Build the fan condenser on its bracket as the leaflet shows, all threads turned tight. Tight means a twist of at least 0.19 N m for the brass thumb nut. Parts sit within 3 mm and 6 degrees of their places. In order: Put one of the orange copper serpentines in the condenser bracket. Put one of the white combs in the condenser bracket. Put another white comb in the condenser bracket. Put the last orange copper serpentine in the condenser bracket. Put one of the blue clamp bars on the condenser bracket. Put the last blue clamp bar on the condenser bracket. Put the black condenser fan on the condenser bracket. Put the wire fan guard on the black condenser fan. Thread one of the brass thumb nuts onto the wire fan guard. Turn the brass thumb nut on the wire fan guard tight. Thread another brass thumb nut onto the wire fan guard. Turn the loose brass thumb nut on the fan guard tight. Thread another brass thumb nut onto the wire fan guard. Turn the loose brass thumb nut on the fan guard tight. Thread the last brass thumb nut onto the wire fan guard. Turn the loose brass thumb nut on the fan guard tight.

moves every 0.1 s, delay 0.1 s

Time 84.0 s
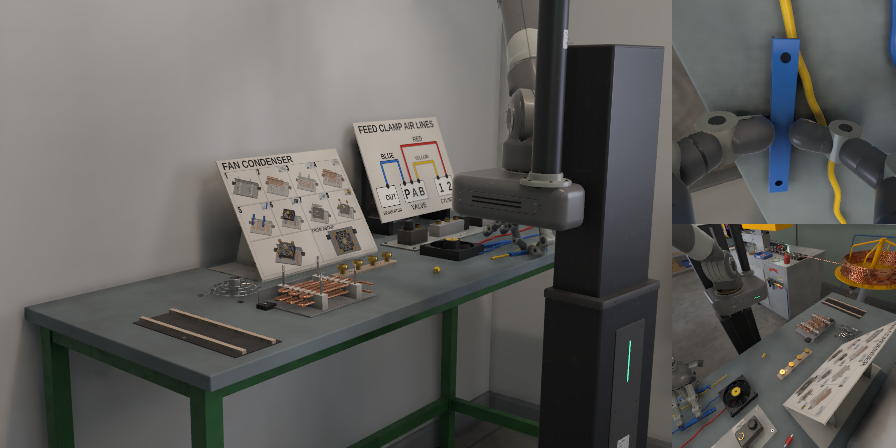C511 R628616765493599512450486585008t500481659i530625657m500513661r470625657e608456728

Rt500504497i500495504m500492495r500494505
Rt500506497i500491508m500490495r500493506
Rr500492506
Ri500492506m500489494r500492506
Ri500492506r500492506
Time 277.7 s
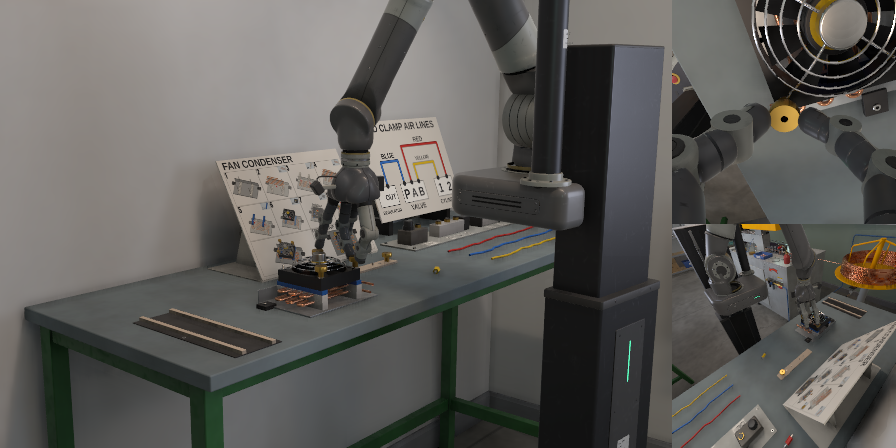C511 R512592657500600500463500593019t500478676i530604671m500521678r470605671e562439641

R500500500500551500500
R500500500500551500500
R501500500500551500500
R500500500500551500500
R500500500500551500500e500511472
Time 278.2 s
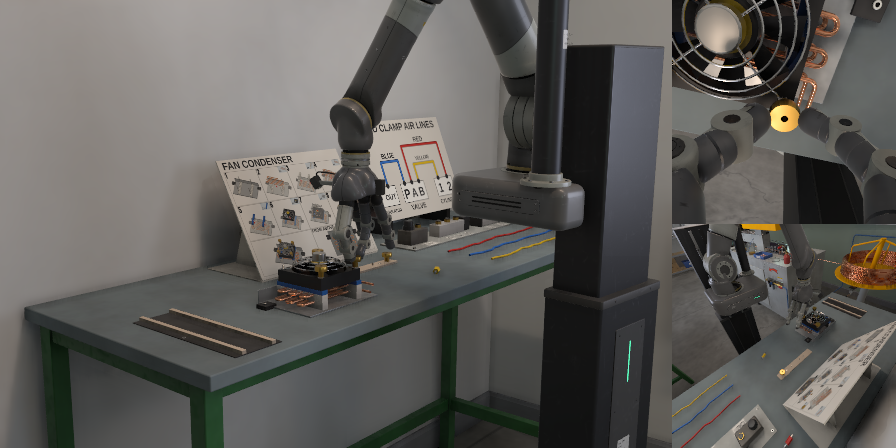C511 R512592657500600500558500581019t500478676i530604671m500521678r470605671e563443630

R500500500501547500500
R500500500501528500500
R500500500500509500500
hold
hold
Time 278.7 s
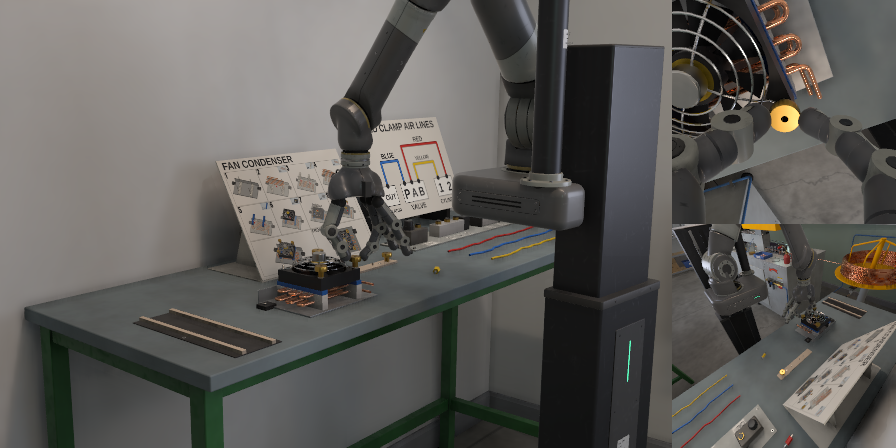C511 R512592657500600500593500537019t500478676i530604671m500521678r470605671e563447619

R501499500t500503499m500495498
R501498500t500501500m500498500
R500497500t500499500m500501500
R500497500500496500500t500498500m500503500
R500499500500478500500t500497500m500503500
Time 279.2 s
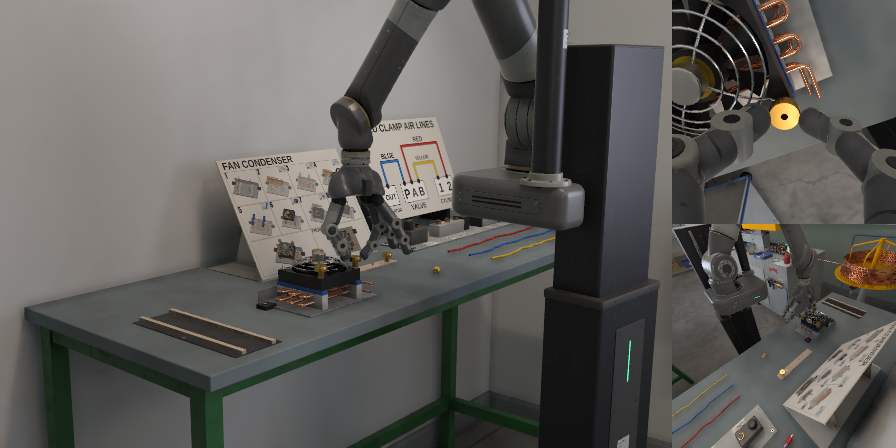C511 R512592657500600500592500538020t500478676i530604671m500521678r470605671e563447619

R500500501500458500500t500496500i500503499r500502499
R500499501500450500500i500511493r500511493
R501499500500449500500i500514490r500514490
R501500499500449500500i500514489r500514489
R500500500500449500500i500511492r500510492
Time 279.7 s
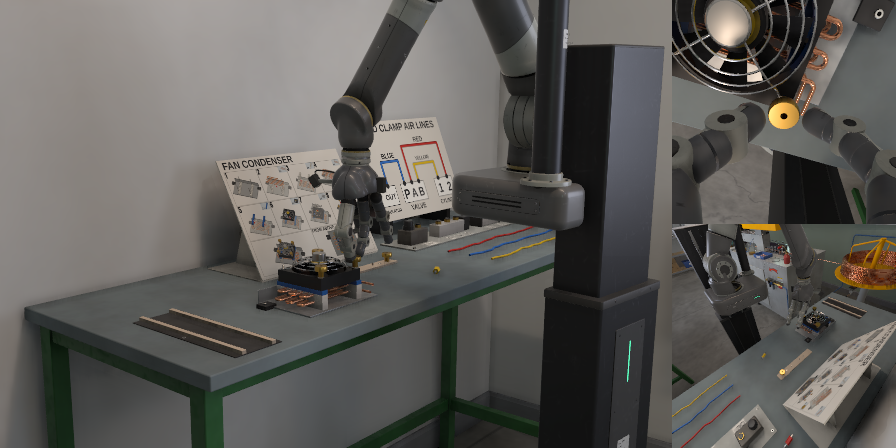C511 R512591657500600500542500591026t500474676i530613666m500524678r470613666e563442630

R500500501500449499500r500507495
R500499500500449499500i500503497r500504497
R500499500500449500500i500501499
R500500500499449500500e500497516
R501500500499450500500i500505496
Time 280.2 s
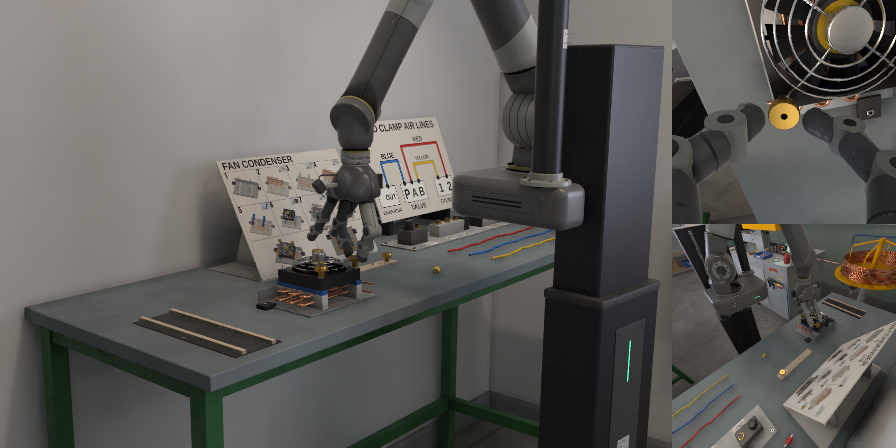C511 R512591657500600500438500578027t500474676i530621660m500524678r470624657e563439642

R500500500500450500500i500504496
R500500501500449500500i500502498
R500500500500449500500
R500500500500449500500
R501500500500450499500
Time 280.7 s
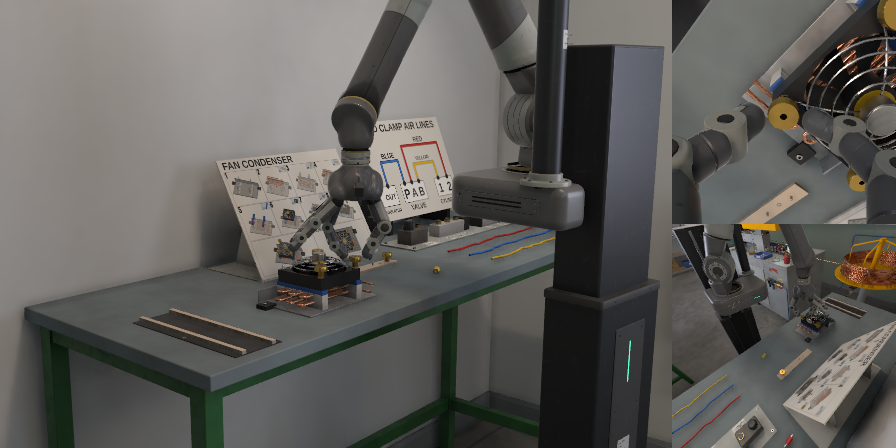C511 R512591657500600500400500500027t500474676i530625657m500524678r470624657e563438650

R500500501500450499500
R500499501500449500500e500499511
R500499500500449500500
R500500499500449500500
R500500500499449500500
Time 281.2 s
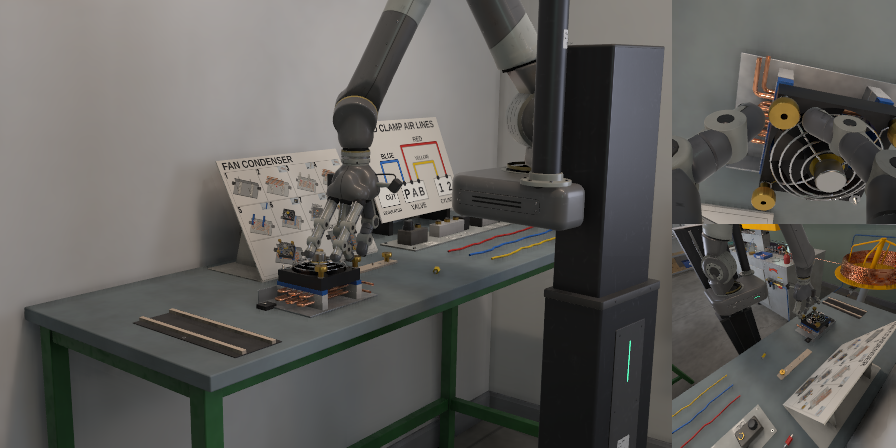C511 R512591657500600501455500411027t500474676i530625657m500524678r470624657e563437657

R500500501499450500500
R500500501500450500500
R500500500500449500500e499501509
R500500500500449500500
R500500500500449500500
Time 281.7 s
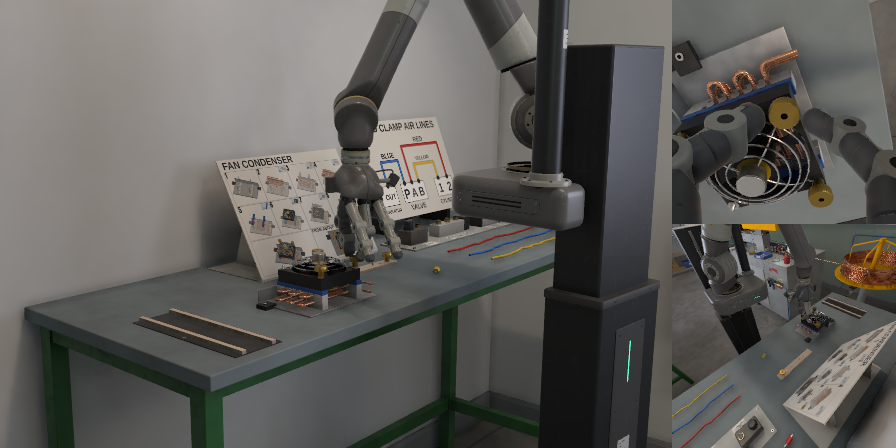C511 R512591657500600500542500409027t500474676i530625657m500524678r470624657e563437665

R500500500500449500500
R500500500500453500500
R500500500500472500500
hold
R500500500500500500500
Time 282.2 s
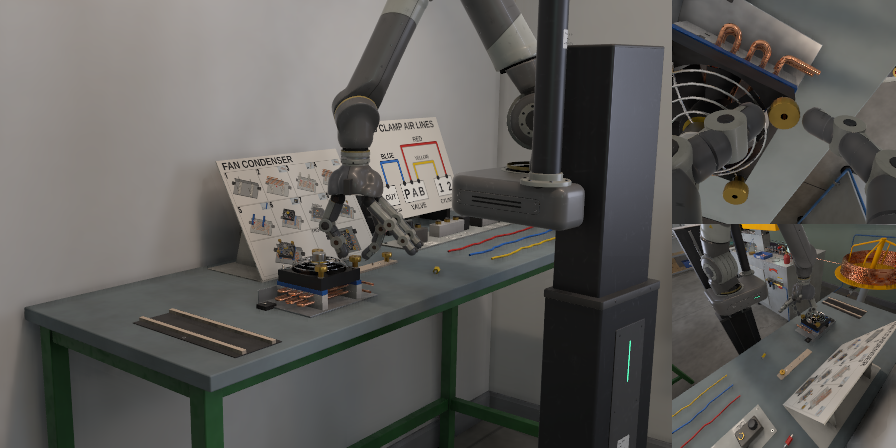C511 R512591657500600500596500472027t500474676i530625657m500524678r470624657e562438671

hold
Rt500504500m500496500
R501502500t500505500m500495500
R501503500m500495500
R500502500t500505500m500495500
Rt500501500i500499501m500496499r500499501
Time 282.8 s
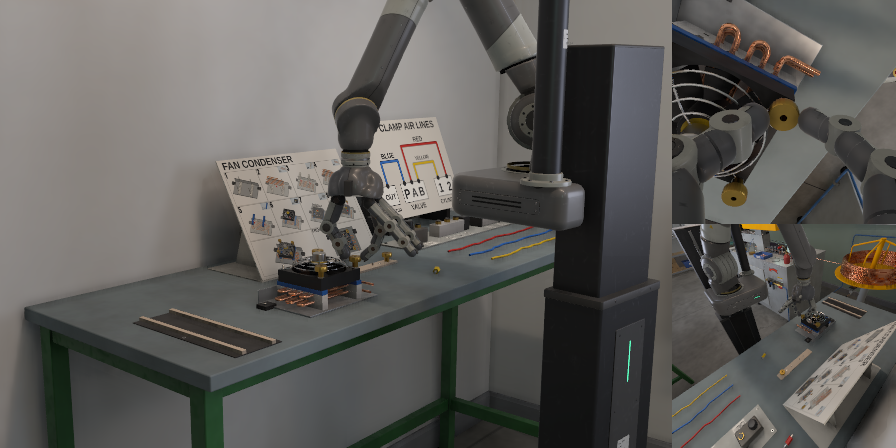C511 R512592657500600500596500472020t500478676i530625657m500521679r470624657e562438671

Rt500503499i500494505m500493498r500493506
R500501500500503500500i500493506m500493497
R500501500500522500500i500493506r500492506
R500501500500542500500i500492506m500494498r500492506
R500501500500550500500i500492506r500492506e500499484
R500501500500552500500i500493505r500492505
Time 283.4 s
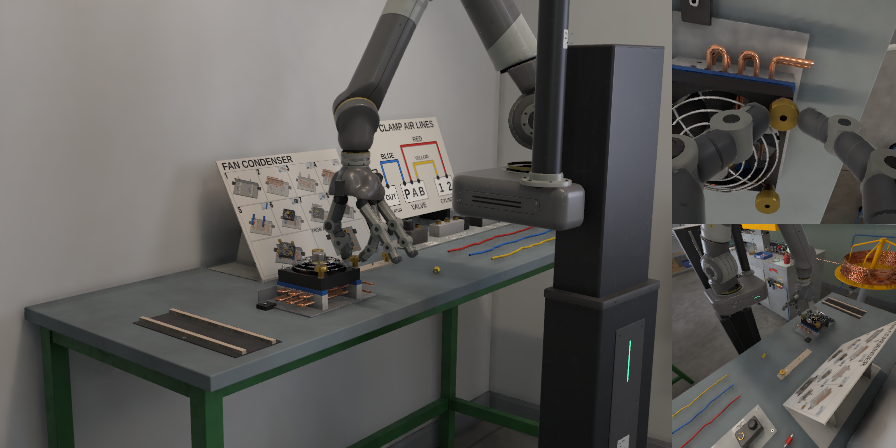C511 R512592657500600500575500434019t500477676i530615665m500520678r470614665e562438669

R500501500500552500500i500494504r500494504
R500501501500552500500
R500501501500552500500i500496502r500496502
R500501500500552500500
R500501500500552500500i500497502
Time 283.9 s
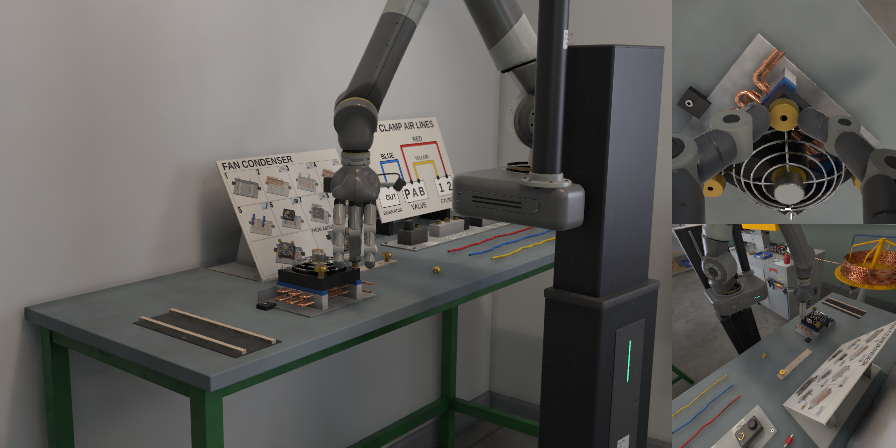C511 R512592657500600500485500401019t500478676i530607670m500520678r470606671e562438661

R500501501500552500500e500500484
R501501500500552500500
R501501500500552500500
R500501501500552500500
R501501500500552500500
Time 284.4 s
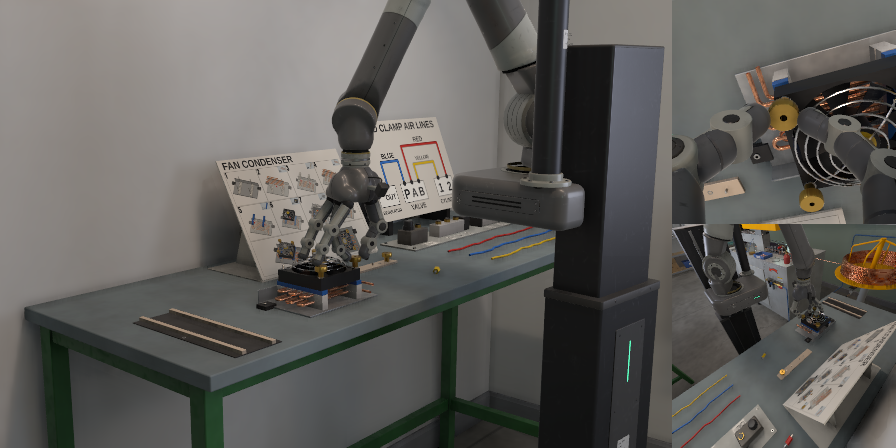C511 R512592657500600500409500459019t500477676i530605671m500520678r470604671e562438653

R501501500500552500500
R501501500500552500500
R500501500500552500500e499503481
R501501500500552500500
R501501500500552500500
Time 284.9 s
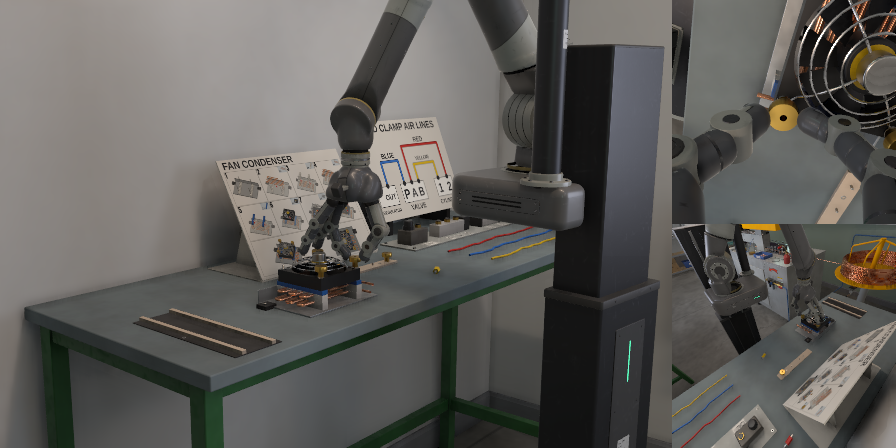C511 R512592657500600500416500555019t500477676i530605671m500520678r470604671e562439645

R501501500500552500500
R500501500500552500500
R500501500500552500500
R500501500500552500500e500507476
R500501500500551500500
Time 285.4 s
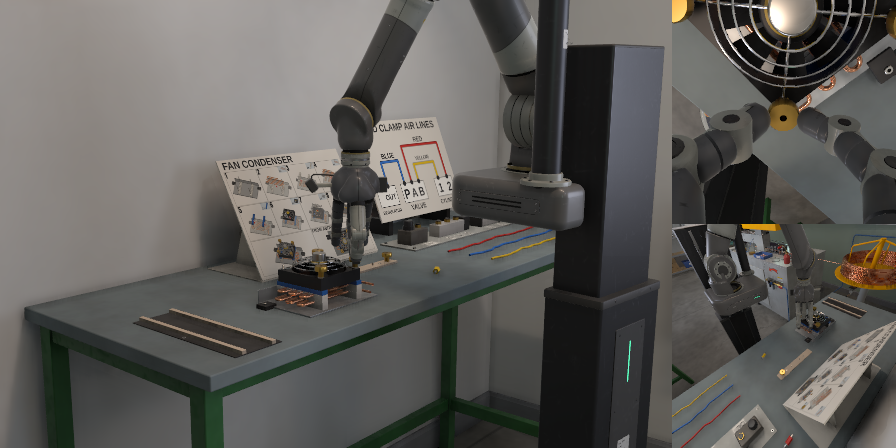C511 R512592657500600500501500600019t500477676i530605671m500520678r470604671e562441636

R500501499500551500500
R500501500500552500500
R500501500500552500500
R500501499500548500500
R500500500500530500500
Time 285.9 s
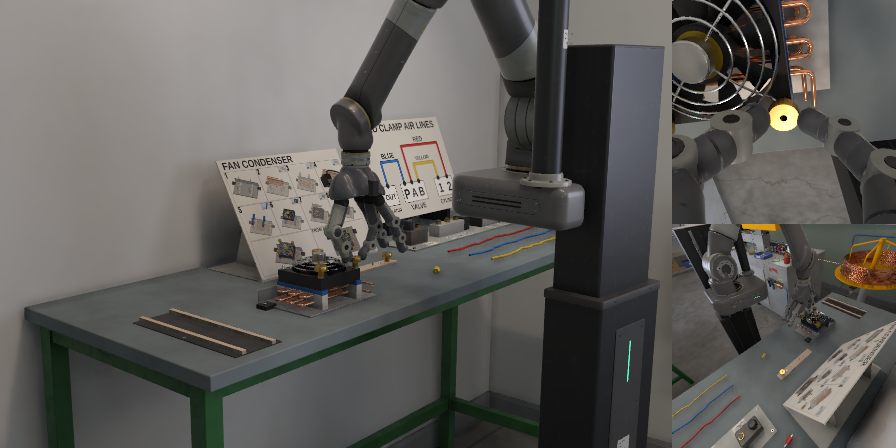C511 R512592657500600500579500561019t500477676i530605671m500520678r470604671e563445623

hold
R500501500
R500501500501500500500
hold
hold
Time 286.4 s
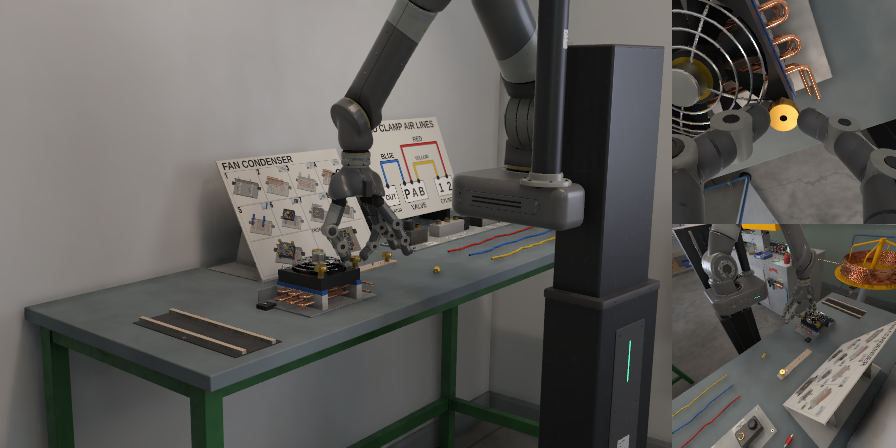C511 R512592657500600500592500539019t500477676i530605671m500520678r470604671e563447618

R500499500t500502499m500496499
Rt500501500m500499500
R500498500t500499500m500501500
R500498500500497500500t500497500m500502500e501495508
R500499500499479500500t500496500m500503500e500490521
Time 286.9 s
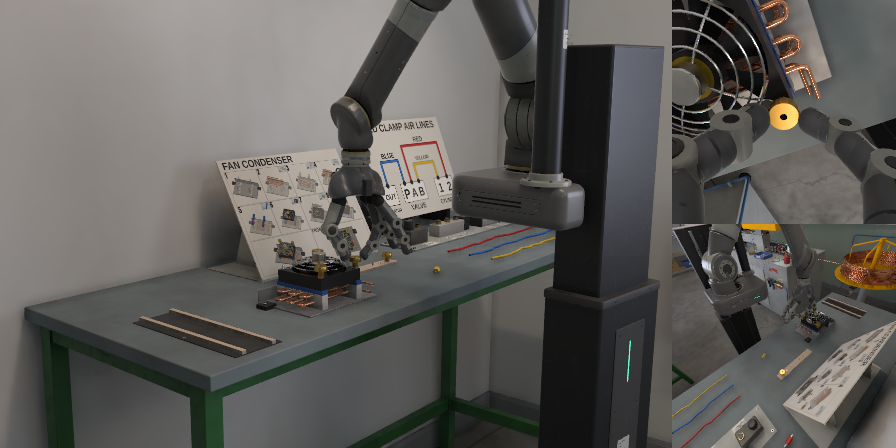C511 R512591657500600501592500539020t500477676i530605671m500521678r470604671e563447618

R500499501500460500500m500503500
R500499501500452500500i500507495r500508496
R501500499500450500500i500513491r500513492
R500500500500449500500i500515489r500515490
R500499501500449500500i500512491r500511491
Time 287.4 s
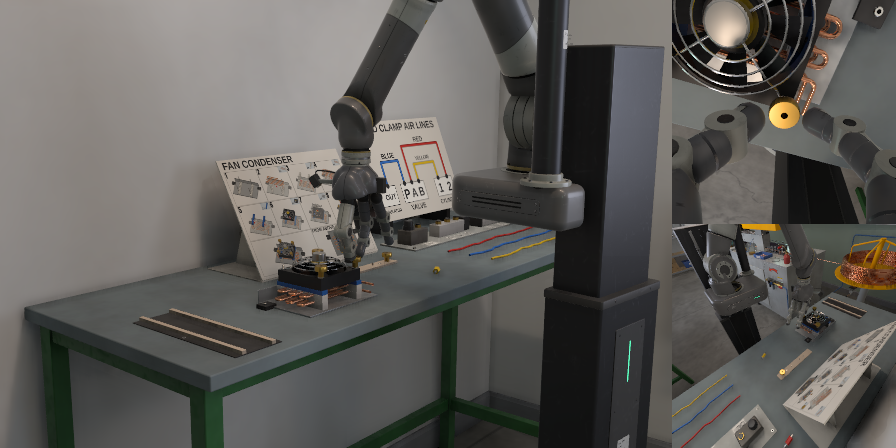C511 R512591657500600500544500590027t500474676i530610668m500524678r470611668e564442631

R500499500500449500500i500508494r500508493
R500500500500449499500i500505496r500504496
R500500500500449499500r500503497
R500500500499449500500i500501499r500503497
R501500500499450500500
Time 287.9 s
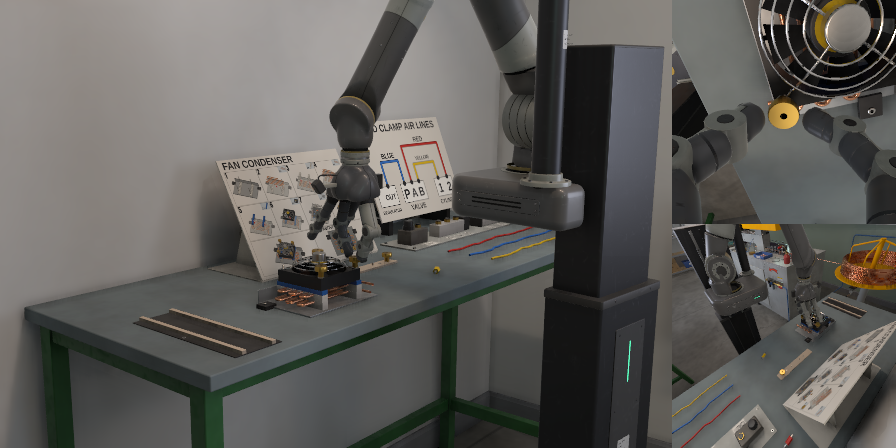C511 R512591657500600500439500579027t500473676i530624657m500524678r470619662e563439642

R501500500500450500500r500507494
R500500500500449500500
R500500500500449500500
R500499501500449500500r500503497e499499511
R500500501500450500500
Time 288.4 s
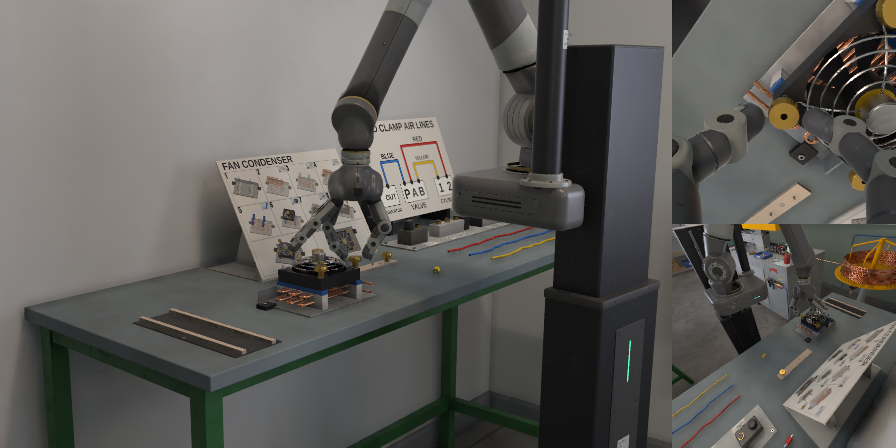C511 R512591657500600500400500492027t500473676i530624657m500524678r470624657e563438651

R500500500500450500500
R500500500500449500500
R500500500500449500500
R500500500500449500500
R500500500500449499500
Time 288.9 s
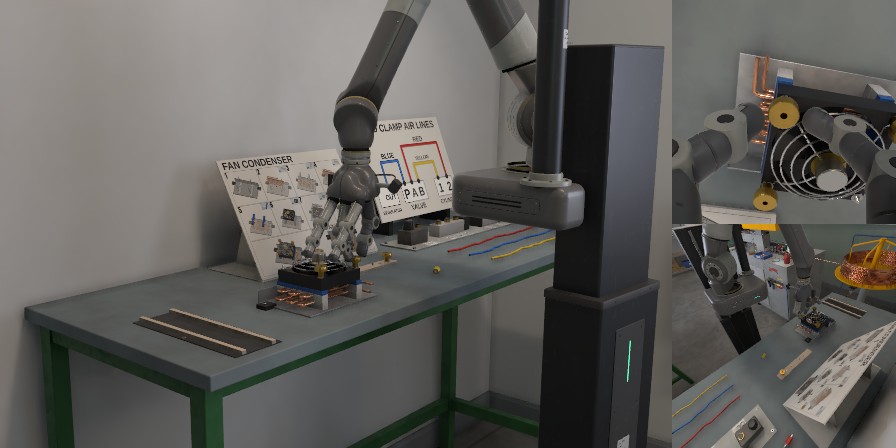C511 R512591657500600500453500412027t500473676i530624657m500524678r470625657e563437658

R501500501500449499500e500501510
R500500501500450500500
R500500500500450500500
R500500500500449500500
R500500500500449500500
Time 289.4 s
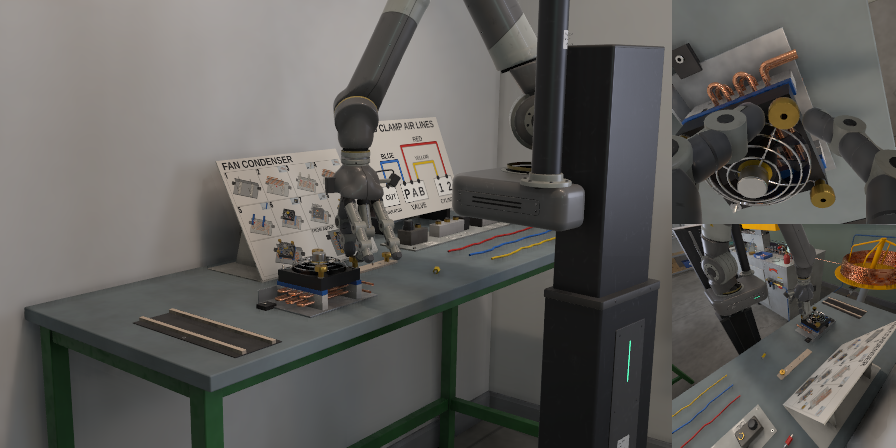C511 R512591657500600500540500408027t500473676i530624657m500524678r470625657e563438665

R500500500500449500500
R500500500499452500500
R500500500499470500500
R500500500500490500500
hold
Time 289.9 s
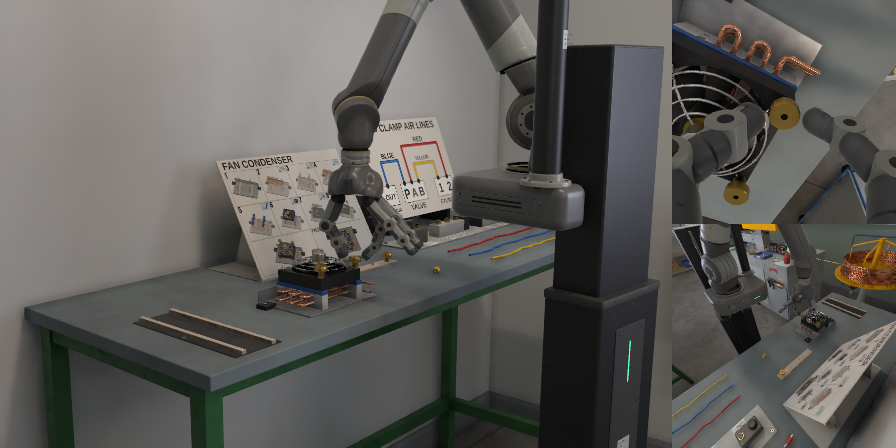C511 R512591658500600500596500472027t500473676i530624657m500524678r470625657e563438672

hold
R500501501t500503500m500496500
R500503500t500505500m500494500
hold
R500501500t500505500m500494500
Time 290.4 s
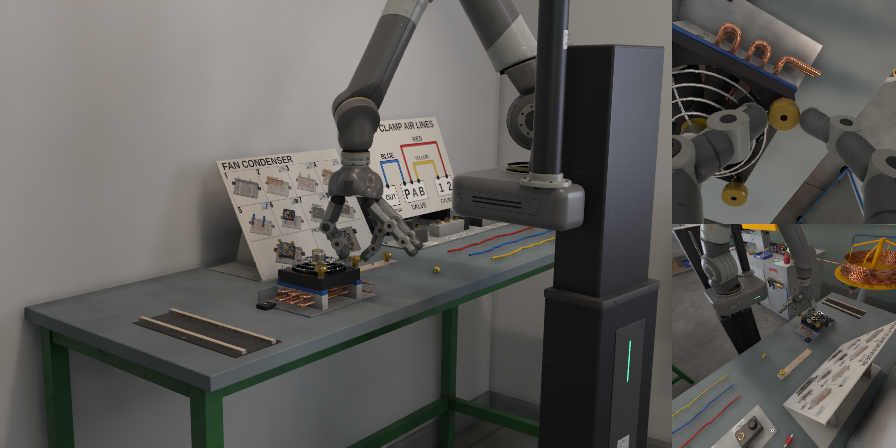C511 R512592657500600500596500472023t500475676i530624657m500522678r470625657e562439672

Rt500501500m500497499
R500500501500504500500t500503498i500497503m500493497r500497503e499499495
R500501500500522500500i500493506m500492497r500493506
R500501500500541500500t500505498i500493506m500491497
R500500500500550500500i500493506m500492498r500492506
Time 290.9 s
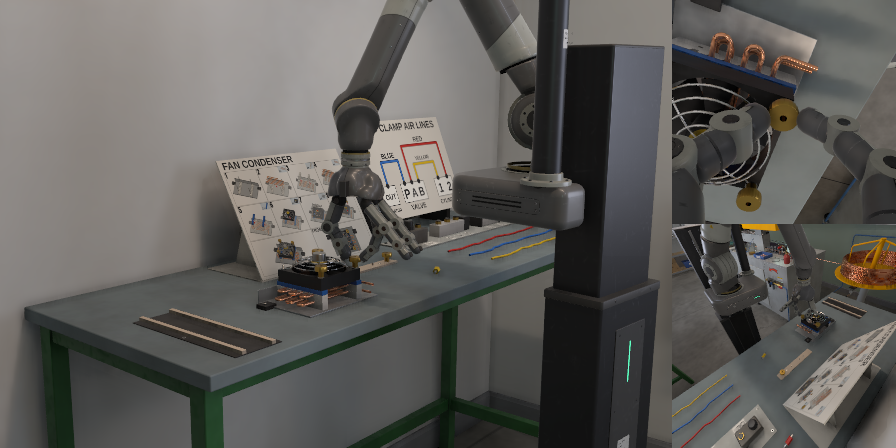C511 R512592657500600500591500458019t500478675i530622659m500520678r470623659e562438670

R500500500500551500500i500493505r500492506
R500500500500551500500t500504499r500492506
R500500500500552500500i500497502r500492505
R500500501500551500500i500495503
R500500501500551500500
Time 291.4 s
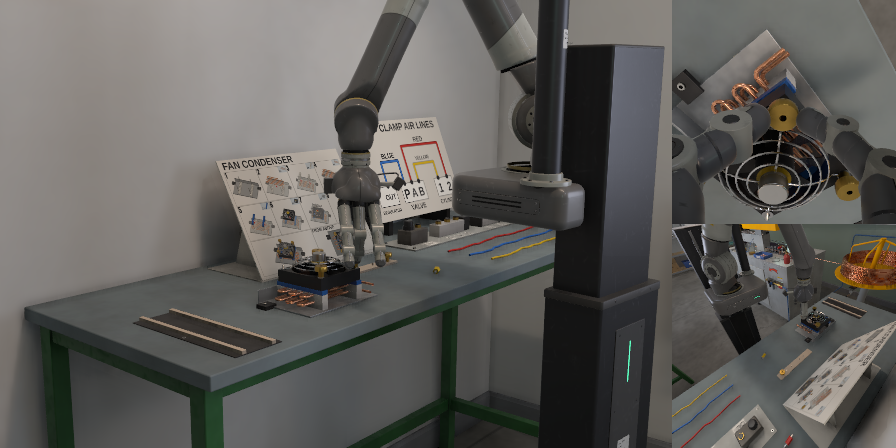C511 R512592657500600500514500401018t500478675i530612667m500519678r470611668e562438664

R500500500500551500500i500495503r500496502e500500483
R500500500500551500500i500495503
R500500500500551499500
R501500501500551499500
R501500501500551500500
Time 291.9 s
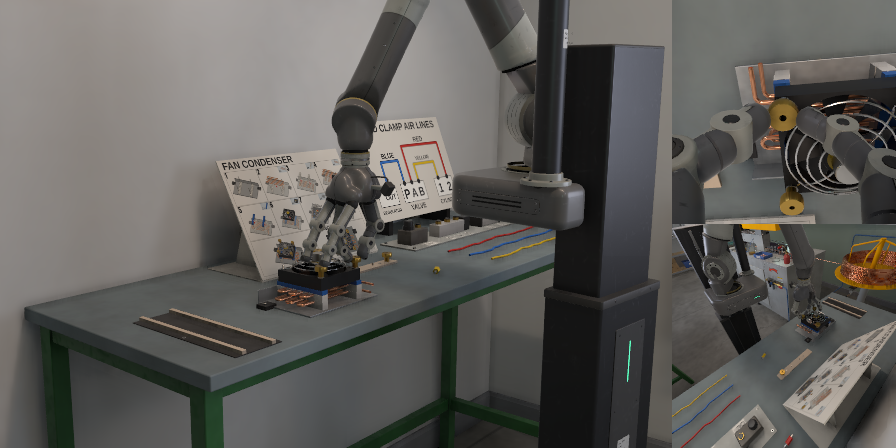C511 R512592657500600500418500443018t500478675i530606671m500519679r470604671e562438656

R501500500501551500500
R501501500501551500500
R501501500500551500500
R501500500500551500500e501503483
R501500500500551500500
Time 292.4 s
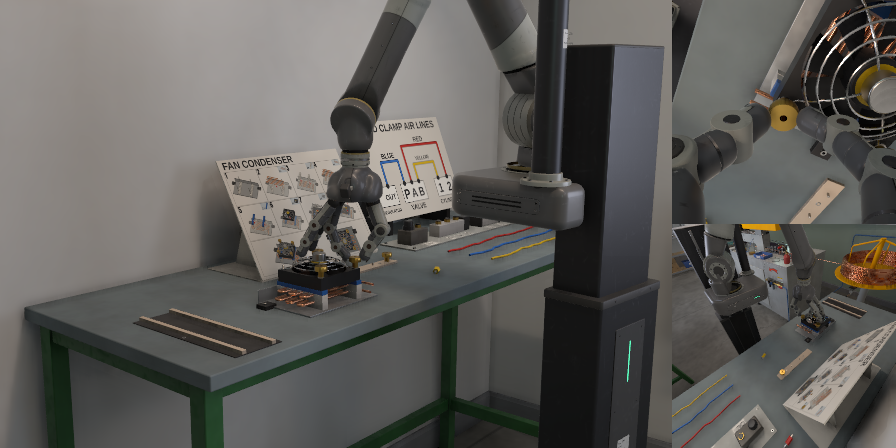C511 R512592657500600500408500538018t500478675i530605671m500520679r470604671e562438648

R501500500500550500500
R501501500500550500500
R501501500500551500500
R501500500500551500500e500505478
R501500500500551500500
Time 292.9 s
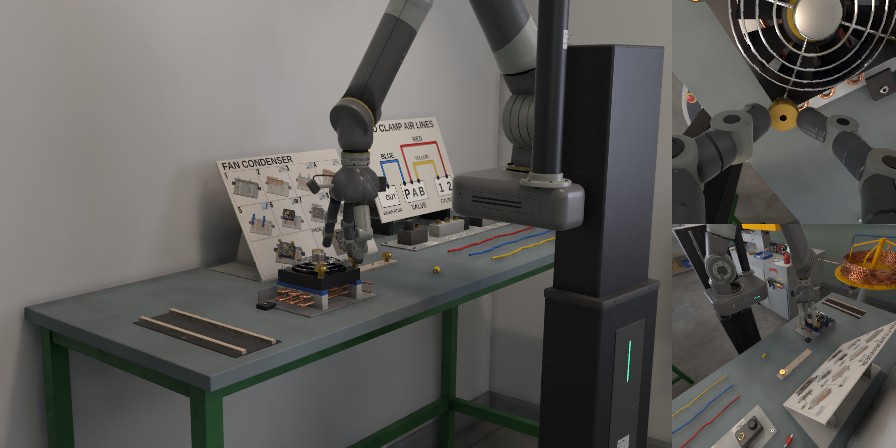C511 R512592658500600500482500598018t500478675i530605671m500520679r470604671e562440639

R500501499500551500500
R500501499500551500500
R500500499500551500500
R500501499500551500500
R500501500500547500500
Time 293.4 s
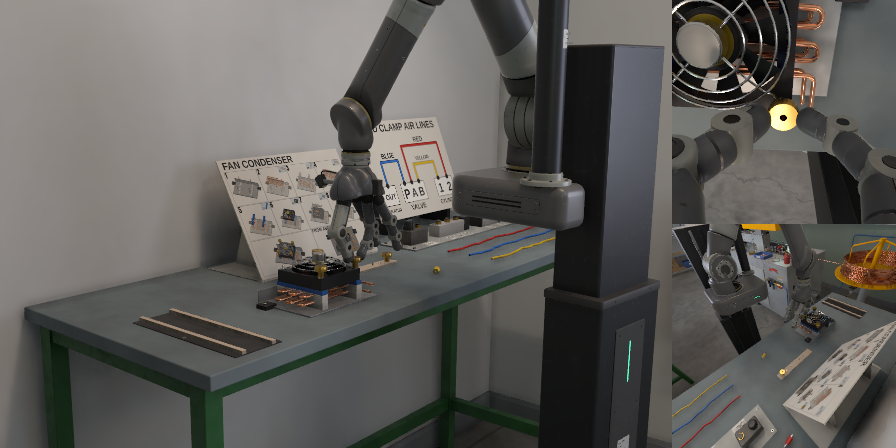C511 R512592657500600500566500575018t500478675i530605671m500520679r470604671e563444627

R500500500500528500500
hold
R500501500500501500500
hold
hold
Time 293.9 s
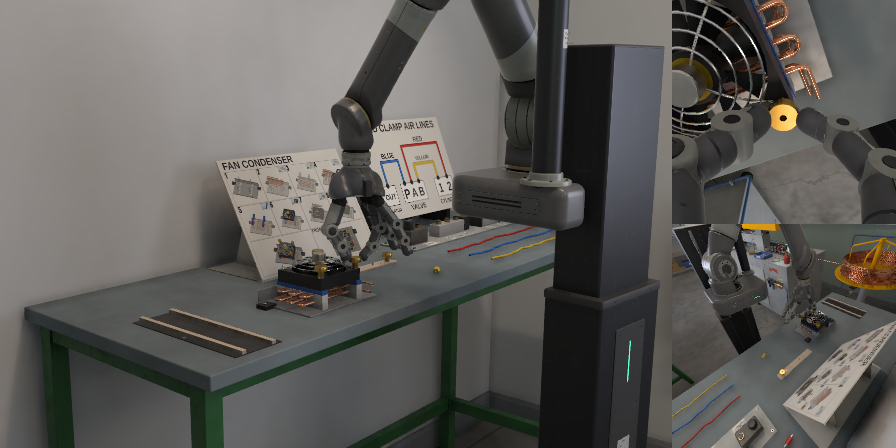C511 R512592657500600500593501538018t500478675i530605671m500520679r470604671e563446620

R500499499t500502500m500494498
Rt500501500m500498499
R500498500t500499500m500501500
R500498500500496499500t500498500m500502500
R500499500500479500500t500496500m500504500
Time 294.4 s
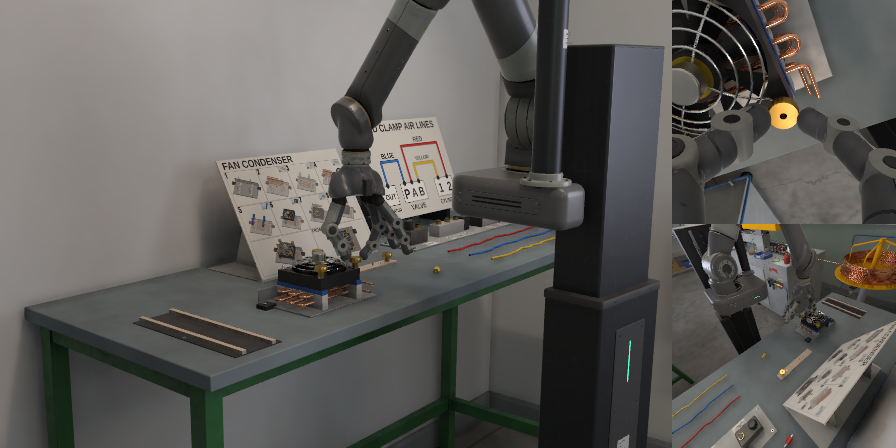C511 R512592657500600500592500538018t500478676i530605671m500520679r470604671e563446620

R500499500500461500500t500495500i500501499m500506500r500501499
R500499501500454500500i500510493r500510494
R500500500500453500500i500515490r500513492e500493519
R500500500500452500500i500514490m500501499r500513491
R500500500500452500500i500510492r500511491
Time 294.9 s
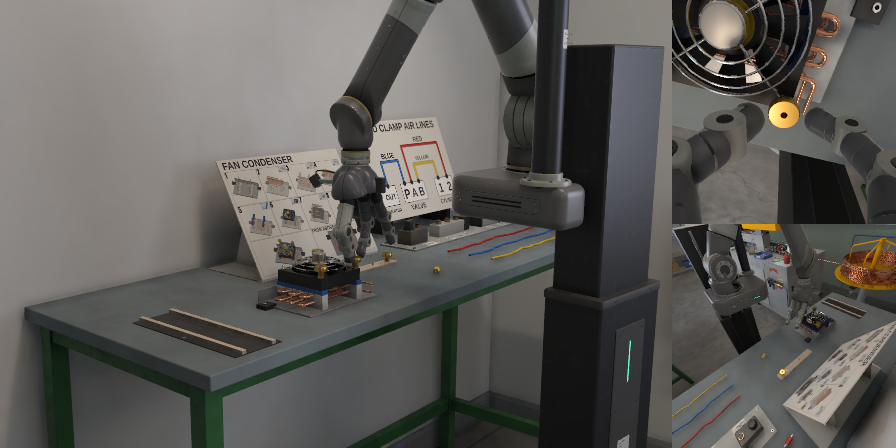C511 R512591657500600500547500588029t500473676i530613666m500526679r470612667e563442629

R500499501500453500500i500506495r500508493
R500500501500457500500r500506495
R500503499499474500500i500503498
R500506500500492500500
R500507500
